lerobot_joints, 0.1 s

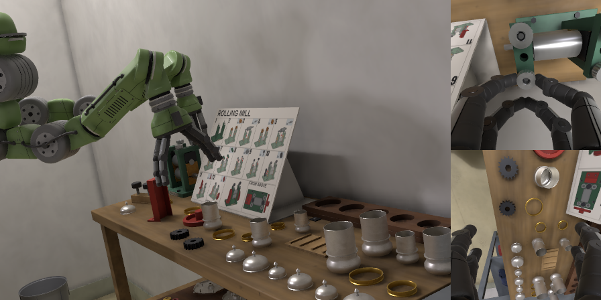R joints 45 -26 97 53 122 145 77, 381 -500 183, 14 -15 -98, 99 1 14, 126, tips 18 -74 147, 18 74 147, -18 74 147, -18 -74 147. L joints -22 48 22 45 51 -139 -23, 655 -32 172, 11 -2 -99, 13 99 0, 16, tips 19 16 145, 18 -16 146, -18 -5 145, -18 4 146. Torso joints 700. Base. Camera -193 -1706 430, 48 86 -16, 84 -51 -17
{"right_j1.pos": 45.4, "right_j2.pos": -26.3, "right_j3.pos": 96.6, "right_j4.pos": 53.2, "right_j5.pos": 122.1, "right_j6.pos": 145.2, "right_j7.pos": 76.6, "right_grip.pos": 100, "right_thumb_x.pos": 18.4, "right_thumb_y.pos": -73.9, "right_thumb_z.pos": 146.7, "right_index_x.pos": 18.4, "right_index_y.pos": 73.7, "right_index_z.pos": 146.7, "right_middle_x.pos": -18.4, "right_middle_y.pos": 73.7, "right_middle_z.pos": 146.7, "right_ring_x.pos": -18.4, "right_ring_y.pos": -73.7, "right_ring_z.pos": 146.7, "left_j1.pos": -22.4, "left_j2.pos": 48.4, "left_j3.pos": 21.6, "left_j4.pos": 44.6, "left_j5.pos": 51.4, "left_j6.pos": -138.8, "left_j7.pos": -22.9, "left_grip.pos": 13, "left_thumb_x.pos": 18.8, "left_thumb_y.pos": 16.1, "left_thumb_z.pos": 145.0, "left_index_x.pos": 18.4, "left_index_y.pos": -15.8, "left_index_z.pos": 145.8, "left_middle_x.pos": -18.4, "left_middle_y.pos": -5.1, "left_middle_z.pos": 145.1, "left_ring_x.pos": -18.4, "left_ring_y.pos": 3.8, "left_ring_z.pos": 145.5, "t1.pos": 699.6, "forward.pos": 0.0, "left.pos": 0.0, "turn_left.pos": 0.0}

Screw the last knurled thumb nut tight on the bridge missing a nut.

{"right_j1.pos": 45.4, "right_j2.pos": -26.4, "right_j3.pos": 96.7, "right_j4.pos": 53.3, "right_j5.pos": 122.1, "right_j6.pos": 145.2, "right_j7.pos": 76.6, "right_grip.pos": 100, "right_thumb_x.pos": 18.4, "right_thumb_y.pos": -73.8, "right_thumb_z.pos": 146.7, "right_index_x.pos": 18.4, "right_index_y.pos": 73.6, "right_index_z.pos": 146.7, "right_middle_x.pos": -18.4, "right_middle_y.pos": 73.6, "right_middle_z.pos": 146.7, "right_ring_x.pos": -18.4, "right_ring_y.pos": -73.6, "right_ring_z.pos": 146.7, "left_j1.pos": -21.9, "left_j2.pos": 49.8, "left_j3.pos": 19.2, "left_j4.pos": 45.9, "left_j5.pos": 55.6, "left_j6.pos": -140.3, "left_j7.pos": -47.2, "left_grip.pos": 1, "left_thumb_x.pos": 18.7, "left_thumb_y.pos": -15.8, "left_thumb_z.pos": 125.8, "left_index_x.pos": 18.4, "left_index_y.pos": 30.1, "left_index_z.pos": 112.5, "left_middle_x.pos": -18.4, "left_middle_y.pos": 37.2, "left_middle_z.pos": 108.4, "left_ring_x.pos": -18.4, "left_ring_y.pos": -39.5, "left_ring_z.pos": 107.2, "t1.pos": 699.7, "forward.pos": 0.0, "left.pos": 0.1, "turn_left.pos": 0.0}
